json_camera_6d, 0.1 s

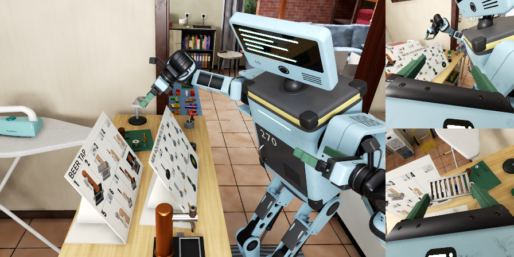R -185 -119 1199, -68 62 39, 11 -44 89, 99. L 315 61 773, -48 -37 79, 85 0 52, 110. Base. Camera 783, 4 -88 -48
{"right": {"position": [-0.185, -0.119, 1.199], "rotation": [-0.723, -0.651, -0.233, 0.109, -0.440, 0.891], "gripper": 0.099}, "left": {"position": [0.315, 0.061, 0.773], "rotation": [0.192, -0.928, -0.320, 0.854, -0.002, 0.520], "gripper": 0.110}, "base": [0.000, 0.000, 0.000]}

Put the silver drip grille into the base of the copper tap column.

{"right": {"position": [-0.185, -0.119, 1.200], "rotation": [-0.722, -0.652, -0.232, 0.110, -0.440, 0.891], "gripper": 0.089}, "left": {"position": [0.315, 0.060, 0.774], "rotation": [0.192, -0.928, -0.320, 0.855, -0.002, 0.519], "gripper": 0.110}, "base": [0.013, 0.026, 0.014]}
